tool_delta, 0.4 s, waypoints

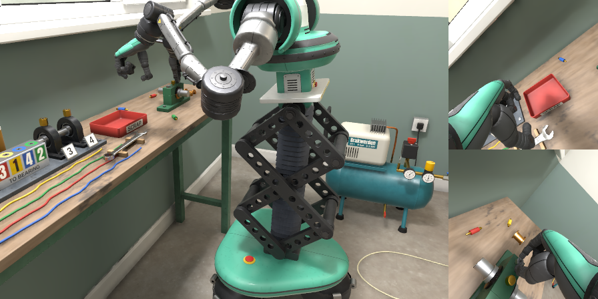R -184 325 1452, 2 100 6, 19 -6 98, 5, tips 15 33 125, 15 61 126, 6 44 68, -10 41 61, -21 40 55. L -269 253 1088, -1 100 0, 94 1 -35, 31, tips 16 -15 107, 16 -78 108, 6 -44 75, -10 -40 66, -22 -39 60. Base. Camera 1227, 0 40 92, 100 -1 0

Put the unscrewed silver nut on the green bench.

R500501501500506411495t498505499i501495498m500500500r500500500l500499500 L501500500499501500500t500500500i499500500m500500501r500500500l501500500 B500500500
